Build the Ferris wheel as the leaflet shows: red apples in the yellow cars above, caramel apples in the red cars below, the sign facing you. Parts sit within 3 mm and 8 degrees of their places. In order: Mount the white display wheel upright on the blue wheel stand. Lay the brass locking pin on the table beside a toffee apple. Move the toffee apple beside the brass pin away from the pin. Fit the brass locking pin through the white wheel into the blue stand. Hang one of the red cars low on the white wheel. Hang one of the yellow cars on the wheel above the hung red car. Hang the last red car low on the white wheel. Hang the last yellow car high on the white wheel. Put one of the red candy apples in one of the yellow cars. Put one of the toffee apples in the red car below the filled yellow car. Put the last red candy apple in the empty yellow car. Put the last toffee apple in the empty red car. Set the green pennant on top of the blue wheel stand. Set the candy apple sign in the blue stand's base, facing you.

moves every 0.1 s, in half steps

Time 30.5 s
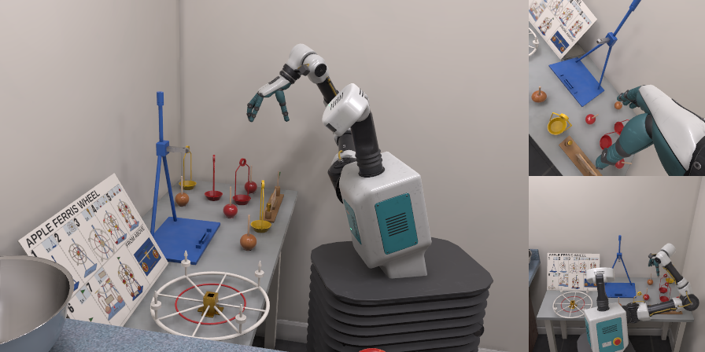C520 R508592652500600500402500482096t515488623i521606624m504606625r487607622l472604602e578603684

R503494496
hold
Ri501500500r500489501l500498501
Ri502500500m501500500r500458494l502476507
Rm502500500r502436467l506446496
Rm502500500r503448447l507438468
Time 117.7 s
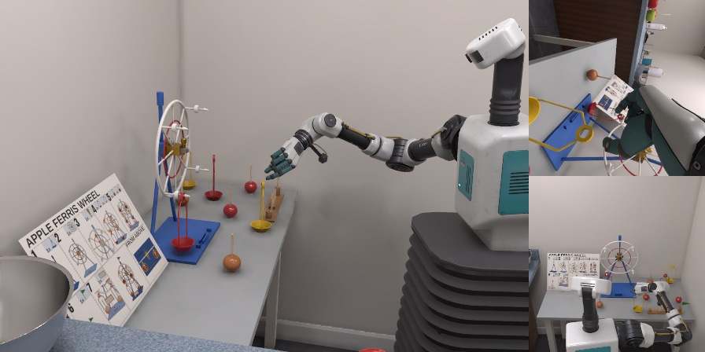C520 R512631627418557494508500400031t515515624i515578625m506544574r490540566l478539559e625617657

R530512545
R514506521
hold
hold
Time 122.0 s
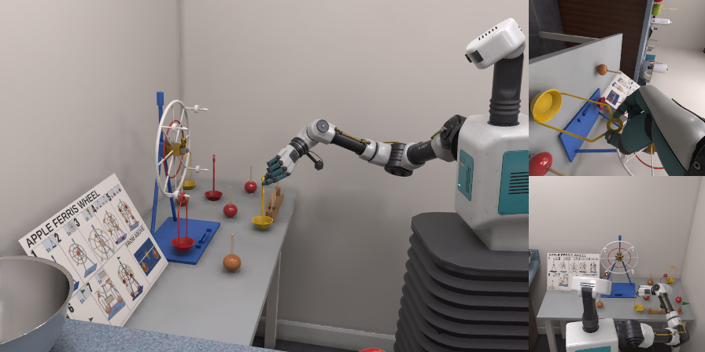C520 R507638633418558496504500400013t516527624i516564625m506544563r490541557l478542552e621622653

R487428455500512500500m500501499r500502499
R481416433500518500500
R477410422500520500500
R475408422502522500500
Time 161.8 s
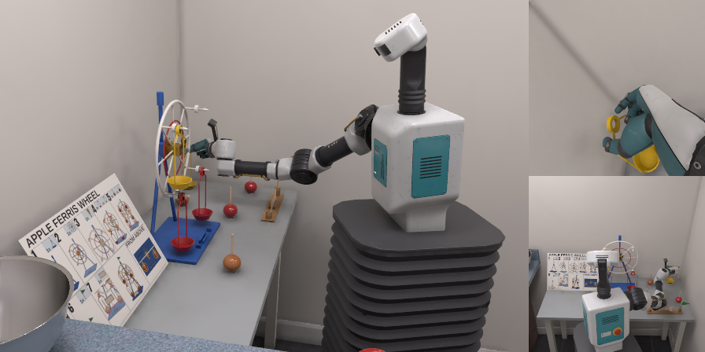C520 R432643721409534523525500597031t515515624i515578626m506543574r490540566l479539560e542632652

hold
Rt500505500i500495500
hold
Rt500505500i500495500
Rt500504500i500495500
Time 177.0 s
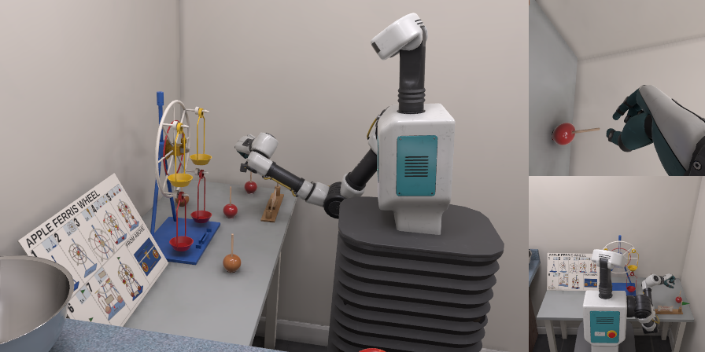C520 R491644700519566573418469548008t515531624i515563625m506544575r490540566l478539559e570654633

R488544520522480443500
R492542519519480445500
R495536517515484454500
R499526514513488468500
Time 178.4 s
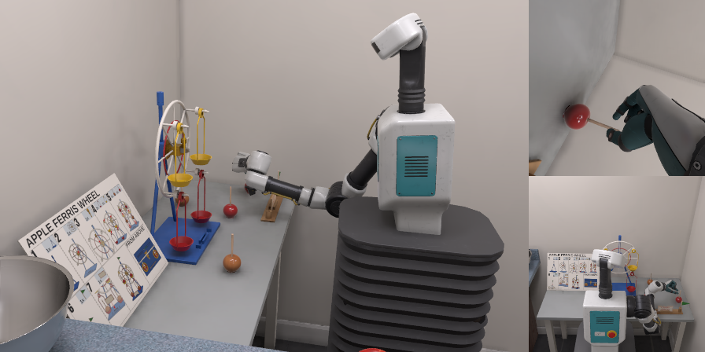C520 R492659710530544585406500533008t515531624i515563625m506544575r490540566l478539559e572654636

R512530523
R509526518
R506514511
hold
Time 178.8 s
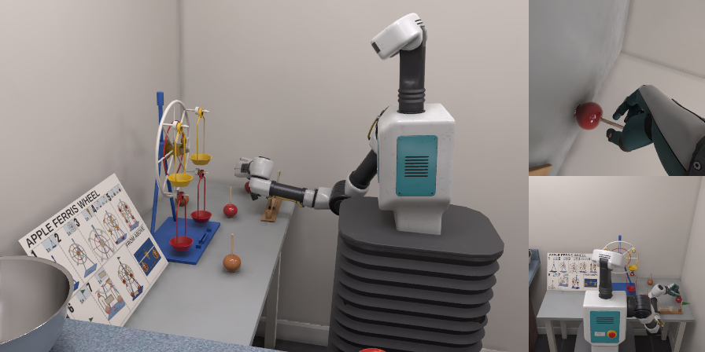C520 R494665714529544585405500533008t515531624i515563625m506544575r490540566l478539559e575654638

R502496498
hold
Rt500505500i500496500
hold
R500496498500502500500
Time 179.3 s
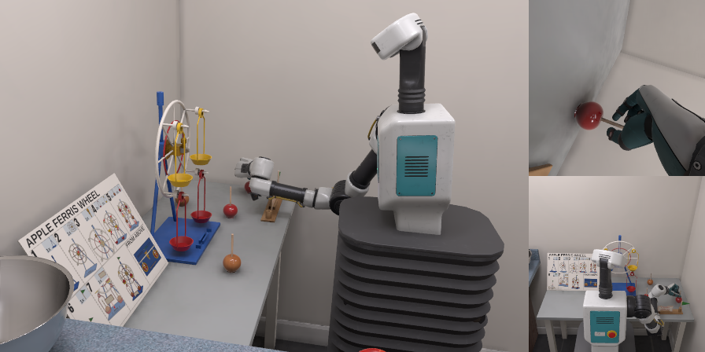C520 R494665714529544585405500533004t515534624i515561625m506544575r490540566l478539559e575654638

Rt500504500i500496500
Rt500504500i500496500
R503496496i500496500
Rt500504500i500496500
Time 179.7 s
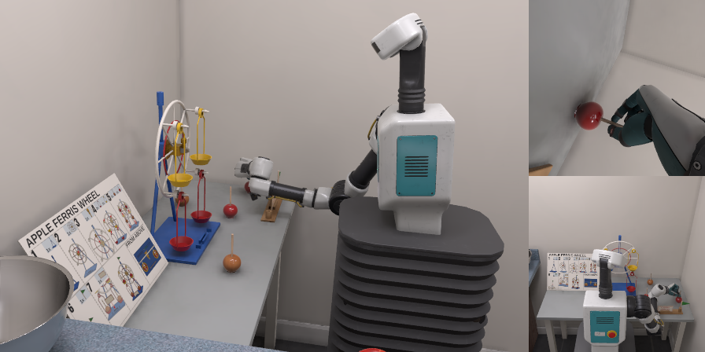C520 R494665714530544585406500533000t515538624i516557625m506544575r490540566l478539559e575654638

Rt500501500i500499500
Rt501505498i501495498m500500498r500500499l501500499
Rm500500497r500500497l501500497
Rt501507498i501493498m500500497
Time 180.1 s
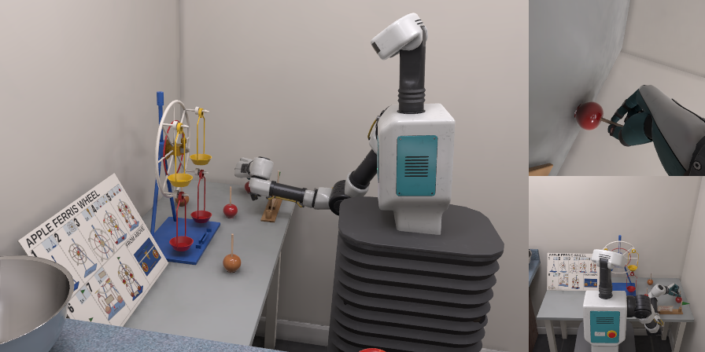C520 R494665714530544585406500533000t515539624i516556625m506544573r490540565l479539558e575654638

Rm500500497r500500497
Rm500500497r500500497l500500498
Rm500500497l500501498
Rm500500497r500501498
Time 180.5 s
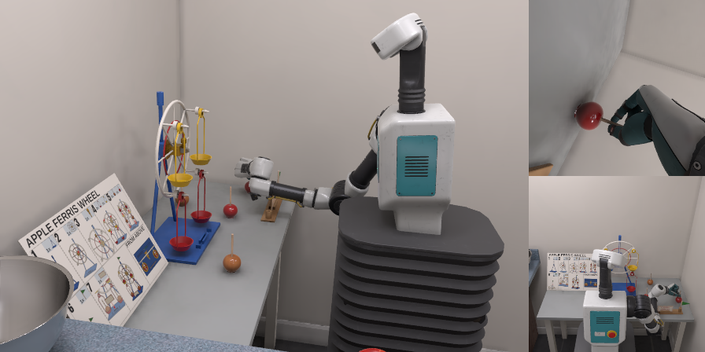C520 R494665714530544585406500533000t515539624i516555626m507544569r490540561l479540555e575654638

hold
R502494498m500500498r500501498l500501499
R502476498
R502454492500494500500
R494436466502480502500
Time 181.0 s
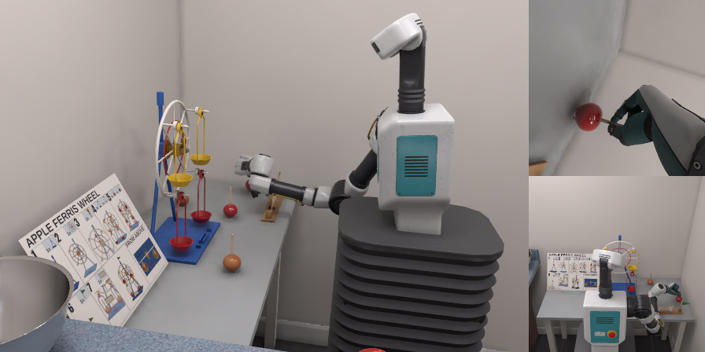C520 R494661714529544585405500532000t515539624i516555626m507544567r490541559l478541554e575654639

R493432435500464500500
R491426413500450500500
R489420402500444500500
R490418398500440500500
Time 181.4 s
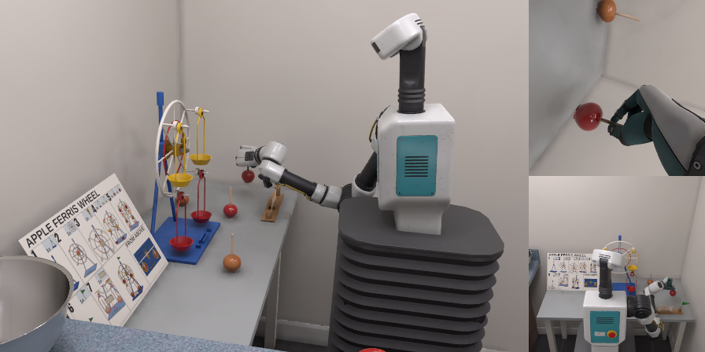C520 R491647698500544590400500500000t515539624i516555626m507544567r490541559l478541554e583657637

R489418400500440500500
R487416400500438500500
R487418400500436500500
R485418399500436500500
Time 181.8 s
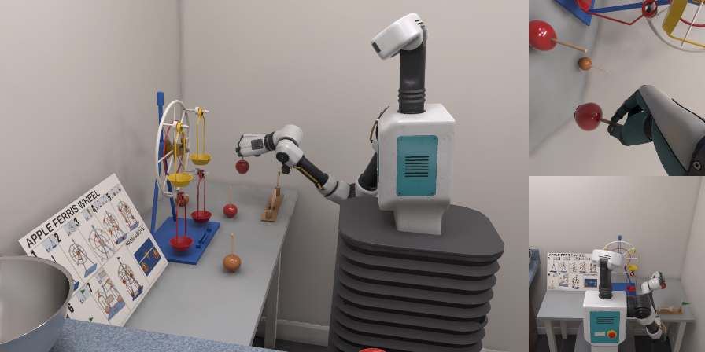C520 R487630677462543582409500458000t515539624i516555626m507544567r490541559l478541554e586656640

R483420399498438500500
R479424400498440500500
R477428400498440500500
R474430395498442500500
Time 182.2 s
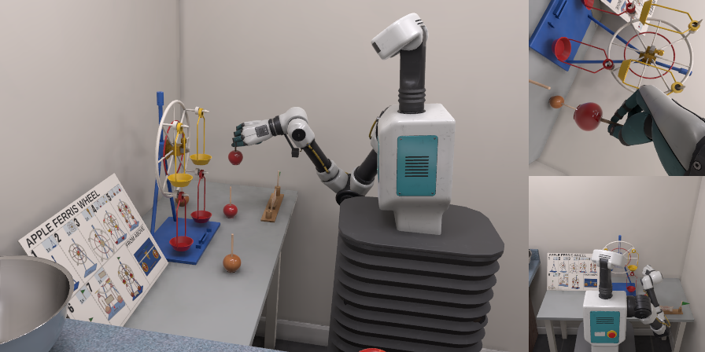C520 R481615656431543558436500423000t515539624i516555626m507544567r490541559l478541554e580651648

R472434396498444500500
R467438398498446500500
R467442402500450500500
R469456420500458500500
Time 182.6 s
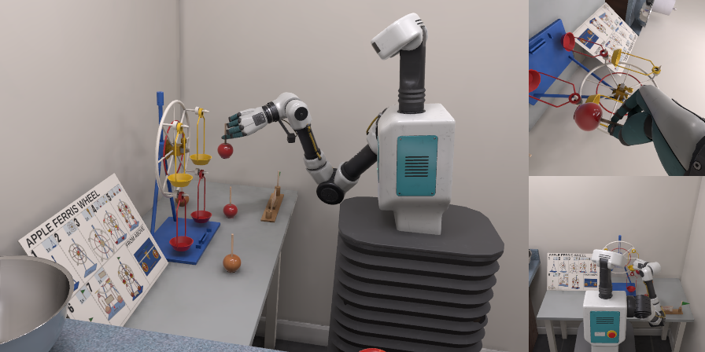C520 R474603634415544528469501405000t515539624i516555626m507544567r490541559l478541554e562646643

R476470446498468500500
R487484473498482500500
hold
R501496496500498500500
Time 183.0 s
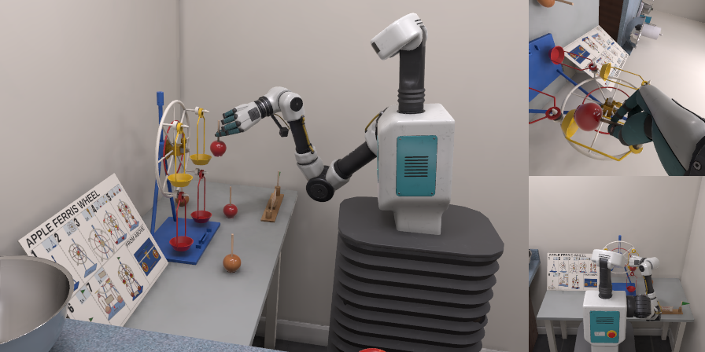C520 R471600627411544515483500401000t515539624i516555626m507544567r490541559l478541554e556643640

hold
hold
hold
hold
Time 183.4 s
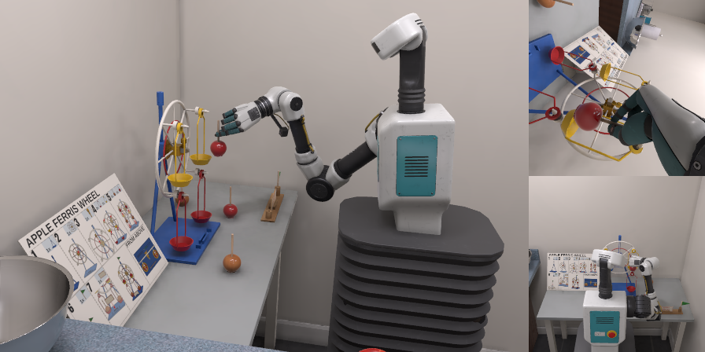C520 R470600626411544515484500401000t515539624i516555626m507544567r490541559l478541554e556643641

R500496498t499506498
R498498500
R492498500
R485498501498500500500
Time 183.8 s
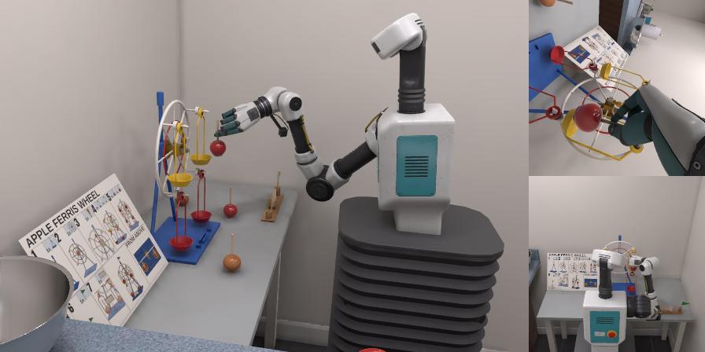C520 R470600627411544515484500401000t514539624i516555626m507544567r490541559l478541554e556642640

R477498504
R471500504498502502500
R464502505498502502500
R462502507496502501500
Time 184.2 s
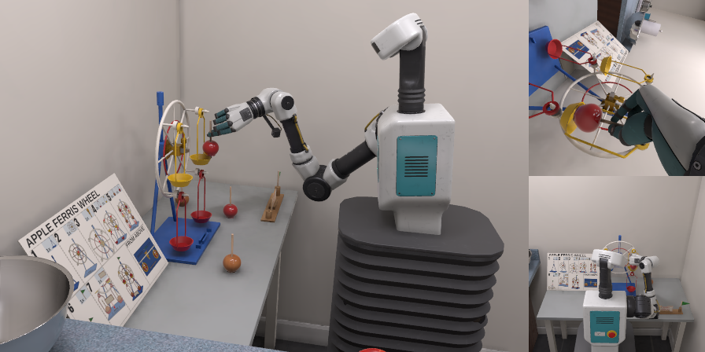C520 R463601628411544514483498401000t514539624i516555626m507544567r490541559l478541554e552641638

R466508506
R475514505498500502500
R483514503t501505499
R490512500
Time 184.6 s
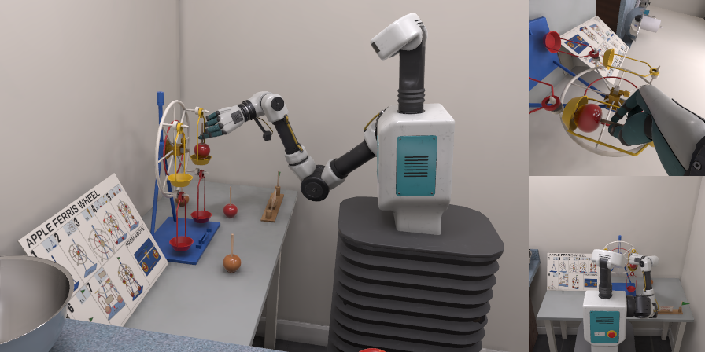C520 R457604630411544514483496402000t514539624i516555626m507544567r490541559l478541554e551641636

R496508497
hold
R500500498
hold
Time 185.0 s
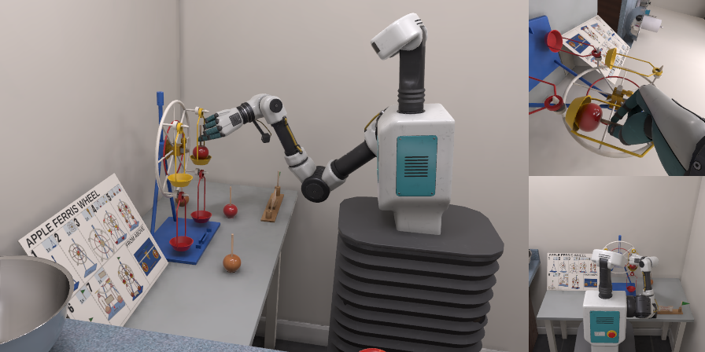C520 R456606630411544514483496402000t515538625i516555626m507544567r490541559l478541554e551642636

hold
hold
R503496496
hold
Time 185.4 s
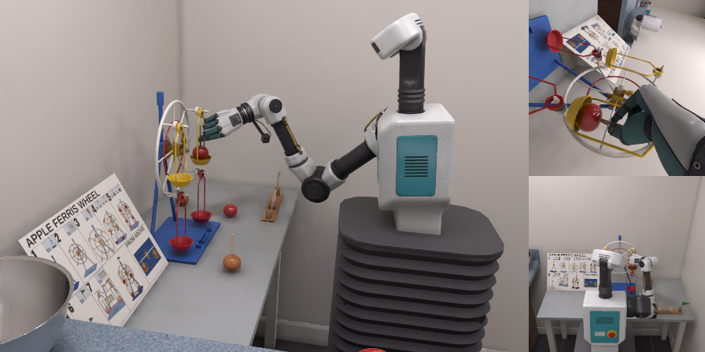C520 R456606630411544514483496402000t515538625i516555626m507544567r490541559l478541554e552642636

R503498496498500500500
R503498495
R503498495498500500500
hold
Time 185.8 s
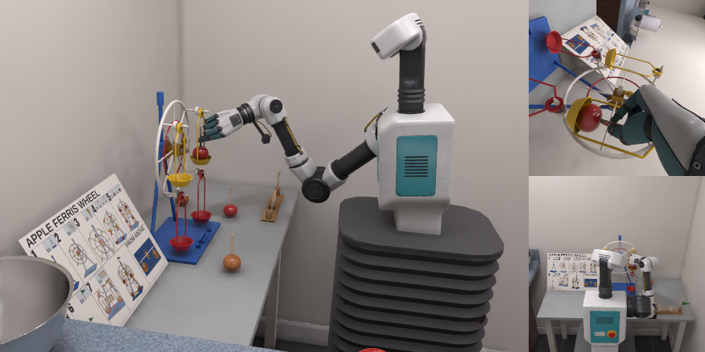C520 R456606630411544513483495402000t515538625i516555626m507544567r490541559l478541554e552642636

R501500496t501506498
hold
R502502498
R502500500
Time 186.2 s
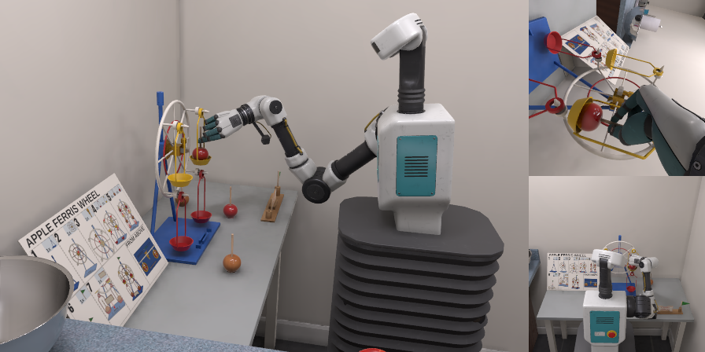C520 R456607630411544513483495402000t515539625i516555626m507544567r490541559l478541554e552643636

R502500502
R502500502
hold
R502500500
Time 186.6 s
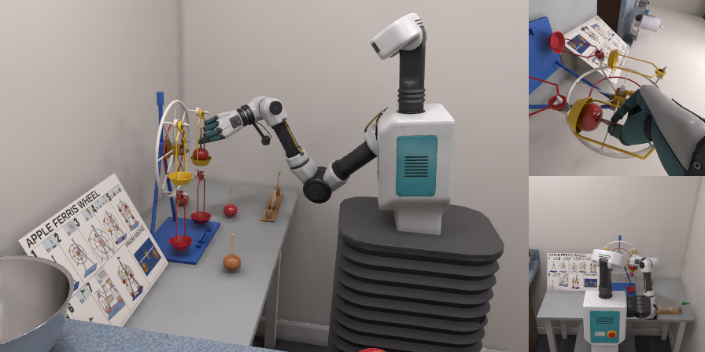C520 R456608630411544513483495402000t515539625i516555626m507544567r490541559l478541554e553643637

R502500500
R502500500
hold
R502498498
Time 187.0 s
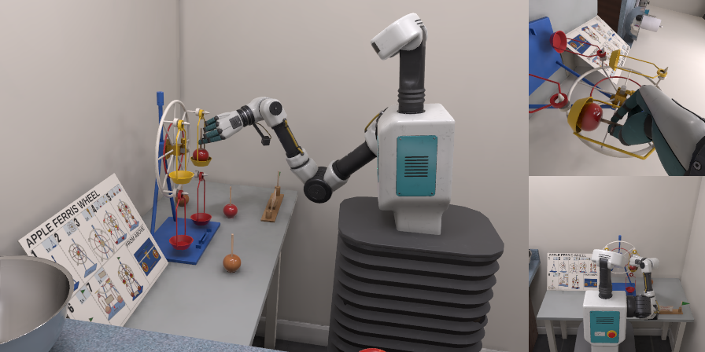C520 R456608631411544513483495402000t515539625i516555626m507544567r490541559l478541554e554643637

hold
hold
R500496498t501505499i501496499
Rt500502500i500499500
Rt500499500i500501500
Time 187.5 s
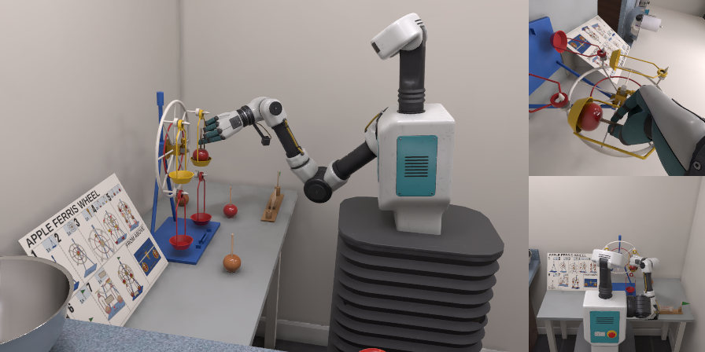C520 R456608631411545513483495402000t515539625i516556626m507544567r490541559l478541554e554643637

Rt500496500i499503500
Rt500495499i499505499
Rt500492499i499507499m500500502r500500502l500499502
Rt500494500r500500503l500499504
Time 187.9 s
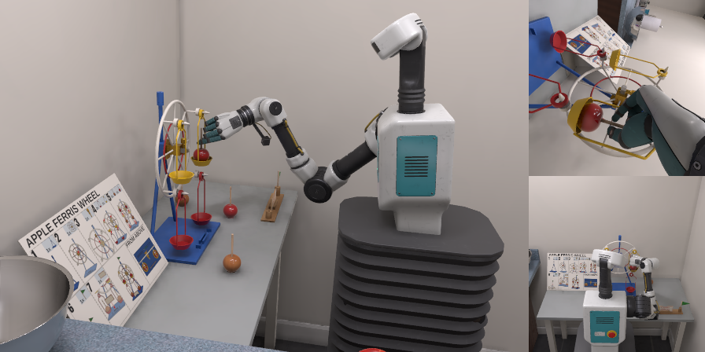C520 R456608631411545513483495402004t515534624i516560625m507544567r490541559l478541554e554643637

Rt500497500m500500502r500500504
Rm500500502l501499503
Rm500500502r500500502l501499502
Rm500500502r500500502
Rm500500502l500500501
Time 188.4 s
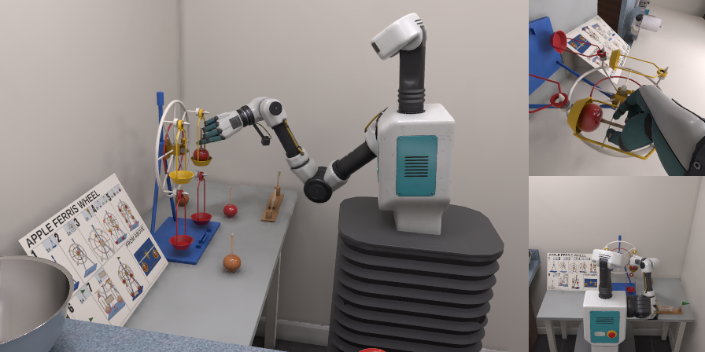C520 R456608631411544513483495402009t515530624i515564625m507544571r490541565l479539559e554643637

Ri500499500m499500502
R505496497m499500502r500499501
R522488494m500500502
R542480494m500500502r500499501
R551480502500502502500
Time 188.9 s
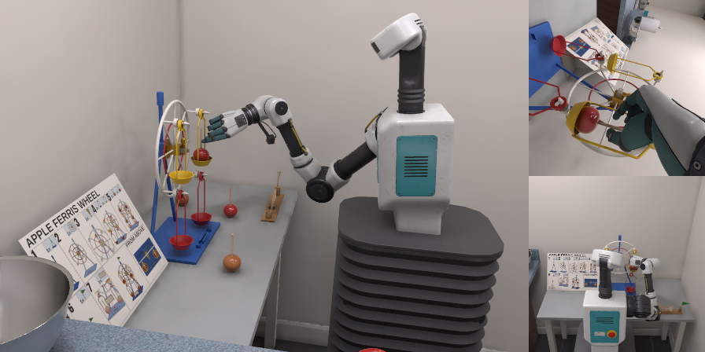C520 R462606631411544513483495402008t515530624i515563625m506544573r490540566l479539559e556643640

R548494516
R533526547501502504500
R518556575501504506500
R498574589504510509500
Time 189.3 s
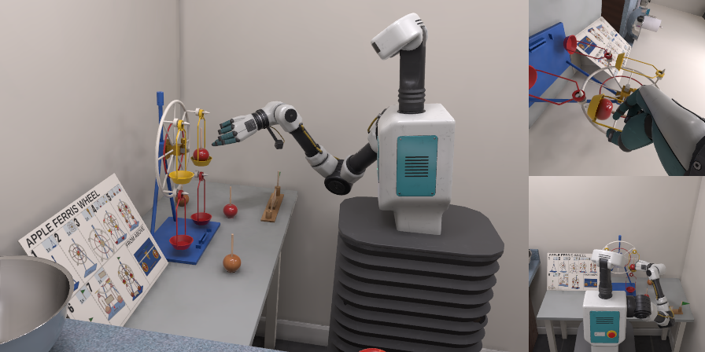C520 R467613643410541516480494402008t515530624i515563625m506544574r490540566l479539559e573642656

R479578584506516511500
R459582573506516509500
R446584567507514505500
R440586564507512504500
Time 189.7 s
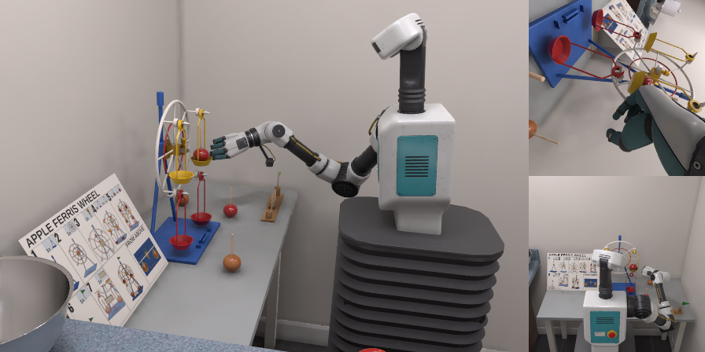C520 R458631659410535527470497405008t515530624i515563625m506544574r490540566l479539559e579644656

R441586562506508501500
R444586558504506501500
R445578548
R455566534502504500500
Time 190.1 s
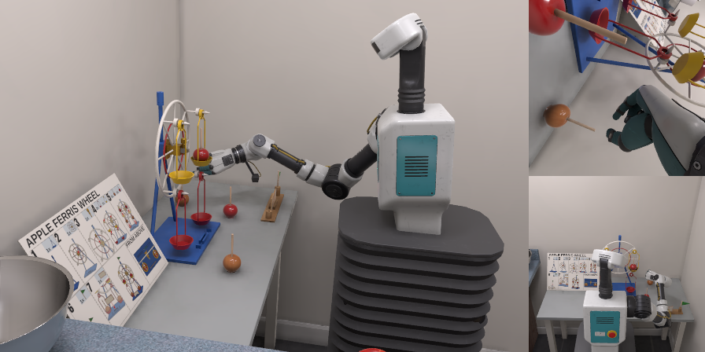C520 R446649671411534531467499406008t515530624i515563625m506544574r490540566l479539559e570644651

R465546520
R480522506
hold
hold
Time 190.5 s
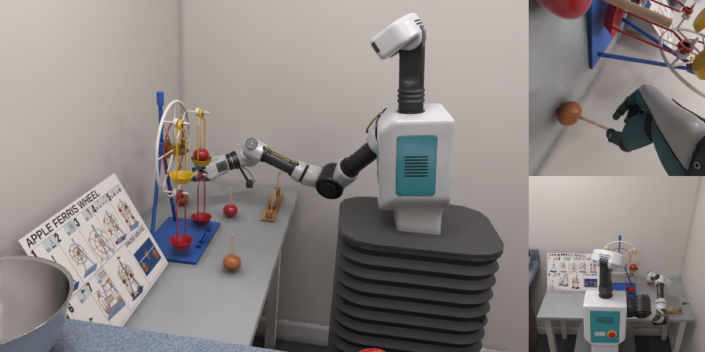C520 R443654673412534532466500406008t515530624i515563625m506544574r490540566l479539559e565643649

R503496496
hold
hold
R485516503
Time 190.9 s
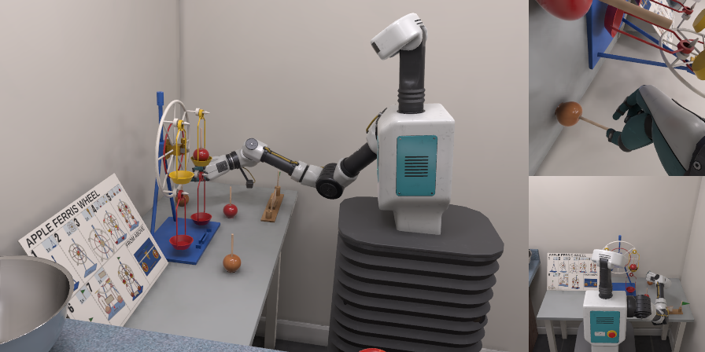C520 R442655673412534532466500406008t515530624i515563625m506544574r490540566l479539559e565643649

R468536508
R466540507
R472530507
R480522506
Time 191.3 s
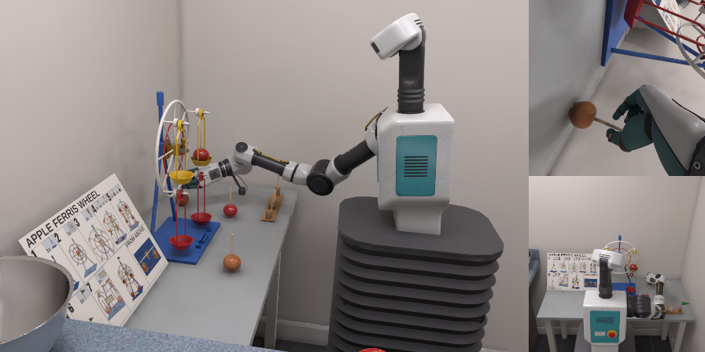C520 R435663675412534532466500406008t515530624i515563625m506544574r490540566l479539559e557639647

R485516505
R491508502
hold
hold
hold
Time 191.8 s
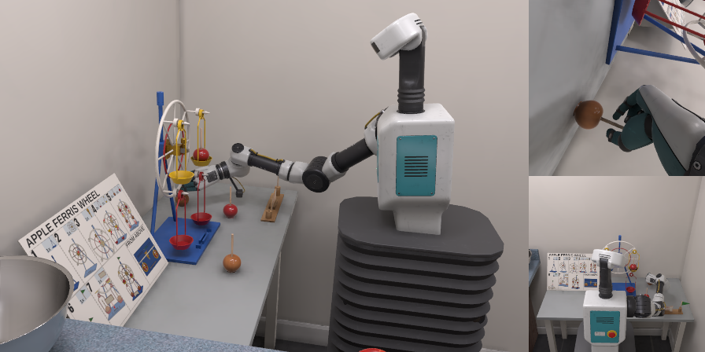C520 R433665676412534532466500406008t515530624i515563625m506544574r490540566l479539559e553637646

hold
Rt500504500i500497500
R504494499502498500500
Rt500504500i500496500
Rt500504500i500496500
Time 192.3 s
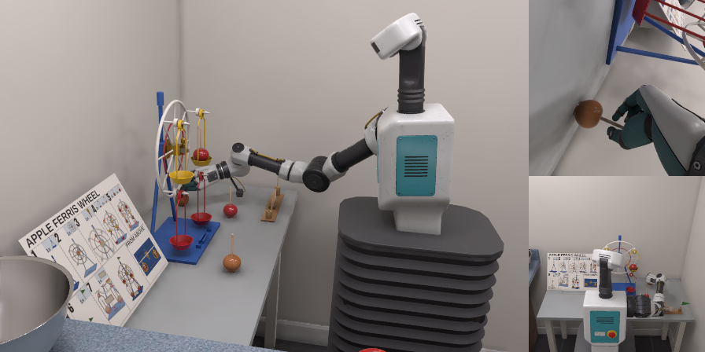C520 R434665676411534532466500406003t515534624i516560625m506544574r490540566l479539559e553637646

hold
Rt500504500i500496500
Rt500504500i500496500
Rt500504500i501496500
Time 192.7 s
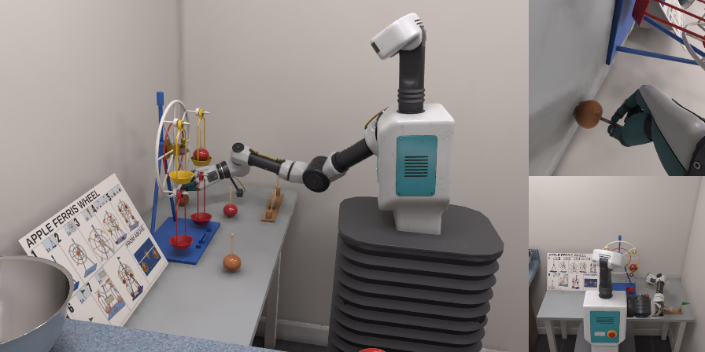C520 R434665676411534532466500406000t515538625i516557626m506544574r490540566l479539559e553637646

Rt500501499i500498499
Rt501505498i501495498m500500498r500500498l500500498
Rm500500497r500500497l501500497
Rt501506498i501495498m500500497
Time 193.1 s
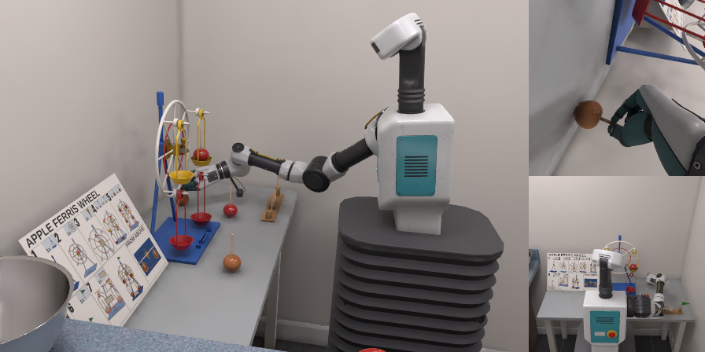C520 R434665676411534532466500406000t515538624i516556625m506544572r490540564l479539557e553637646

Rm500500497r500500497l501501497
Rm500500497r500500497
Rt500505499m500500497
R503492496m500500497r500501498l500501498
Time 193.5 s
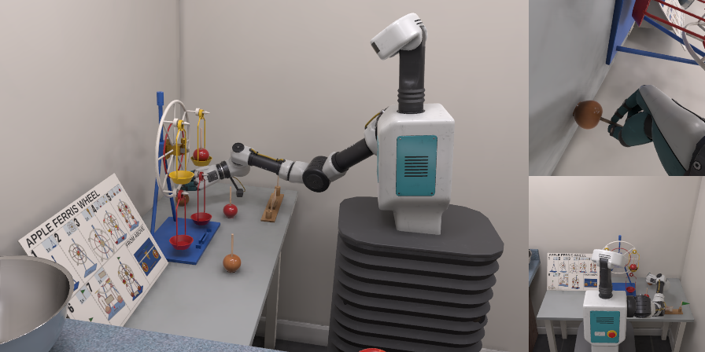C520 R434665676411534532466500406000t515538624i516556625m506544568r490540561l479540555e553637646

R503474496
R505450497
R516422499
R533404500500498500500
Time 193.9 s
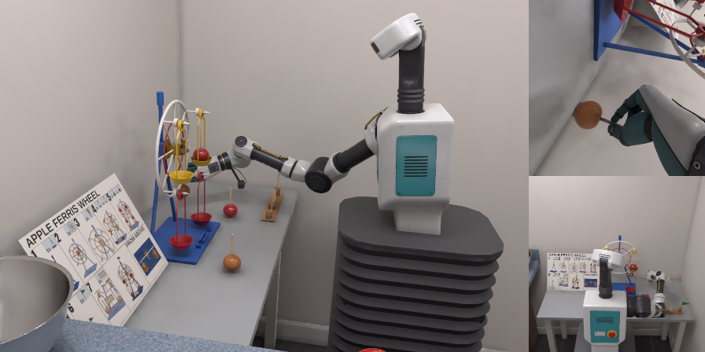C520 R436654676411534532466500406000t515539624i516556625m506544567r491541560l479541553e556638648

R556392505500496500500
R573394513500494500500
R586398519500492500500
R593408525500490500500
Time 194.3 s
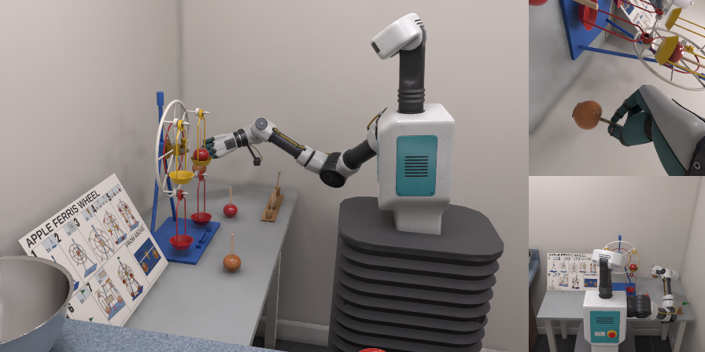C520 R451633679410534528471501404000t515538624i516555625m506544567r491541560l479541553e569637659

R600424532500488500500
R597446536500486500500
R578474530500488500500
R551498522500490502500
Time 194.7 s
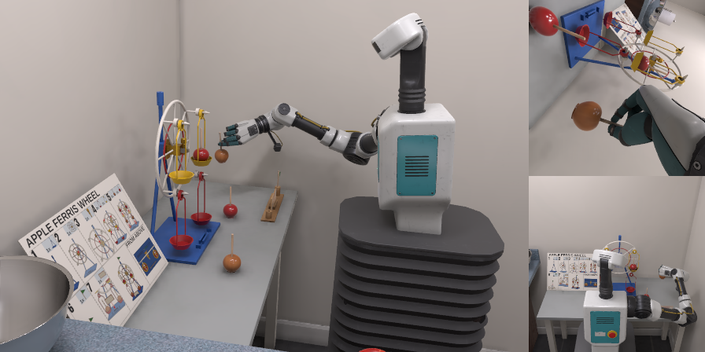C520 R469625686408535520479501402000t515538624i516555625m506544567r491541560l479541553e590622677

R524506511
hold
hold
Rt501506498i500496499m500500499r499501499
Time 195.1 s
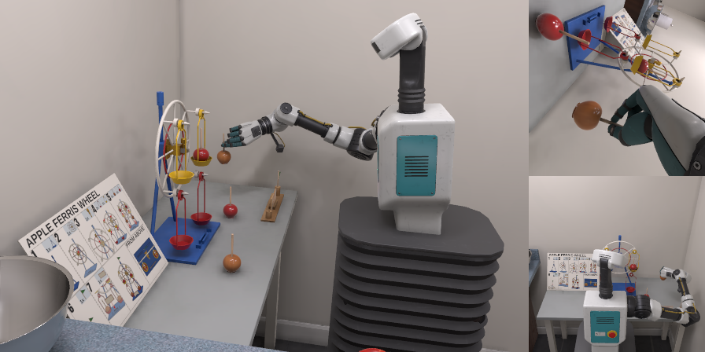C520 R470626687408534519480500402000t515538624i516555625m506544567r491541560l479541553e594618679

R502496498 B498506500
B494517500
B489529500
B486540500
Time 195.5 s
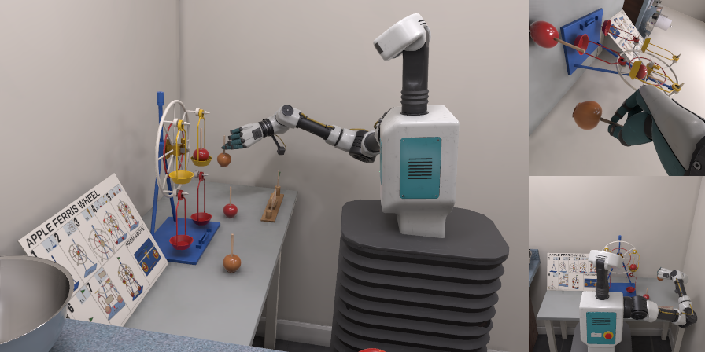C520 R472626679408534518481500402000t515539624i516556625m506544566r490542559l479541553e595618673

B483549500
B481555500
B480557500
B480557500
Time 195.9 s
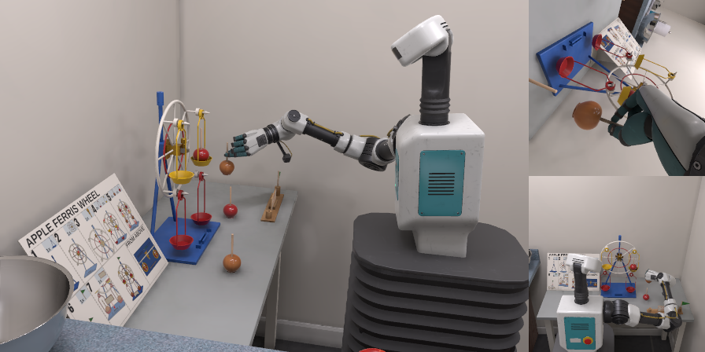C520 R476626654408534519480501402000t515539624i516556625m506544566r490542559l479541553e599618650

B481554500
B483548500
B486540500
B489529500
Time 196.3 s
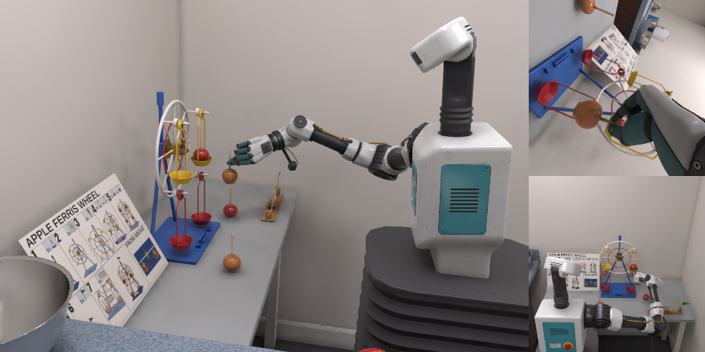C520 R480625634408534519480501402000t515539624i516556625m506544566r490542559l479541553e603618628

B493518500
hold
hold
hold
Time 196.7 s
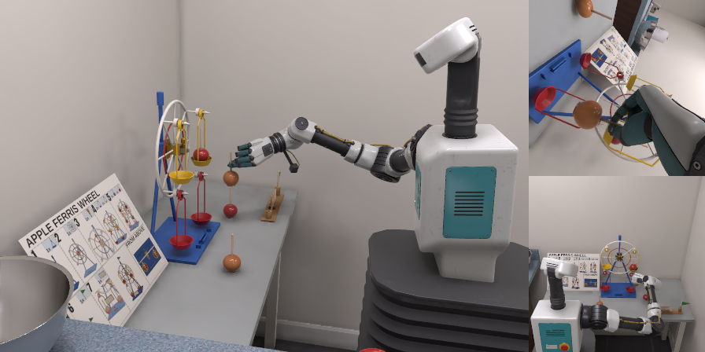C520 R481626632408534519480500402000t515539624i516556625m506544566r490542559l479541553e604618624

hold
hold
hold
hold
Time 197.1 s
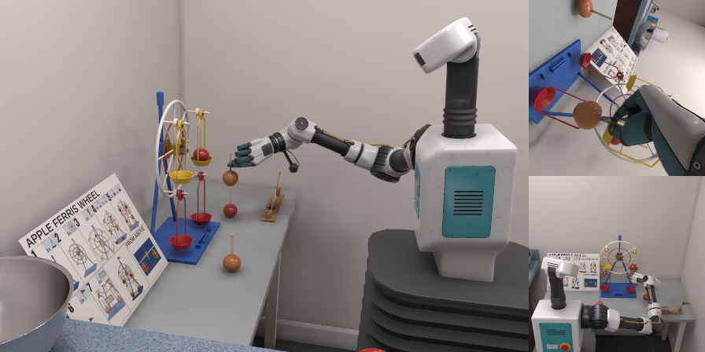C520 R480626631408534519480501402000t515539624i516556625m506544566r490542559l479541553e604618624

hold
hold
hold
R496524489
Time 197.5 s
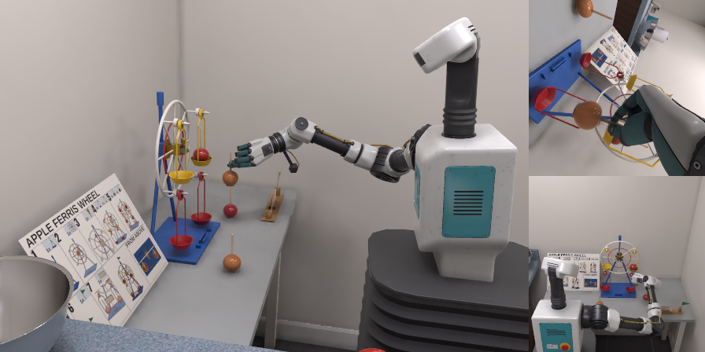C520 R480626631408534519480500402000t515539624i516556625m506544566r490542559l479541553e604618624

R489558482
R480588476500498500500
R472598476
R467582481500496500500
